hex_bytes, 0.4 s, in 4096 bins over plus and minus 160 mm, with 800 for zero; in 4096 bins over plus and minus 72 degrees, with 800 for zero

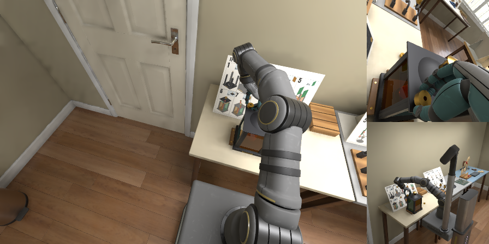R 288 550 458, 1 100 0, 57 0 -82, 23, tips 10 21 104, 20 56 105, 5 56 105. Base. Head 16 56. Camera 748, 0 83 56, 100 0 0

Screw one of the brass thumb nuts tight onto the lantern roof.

7FA7FE8027FD80080497480A7C7801803856803800852805800800800800800
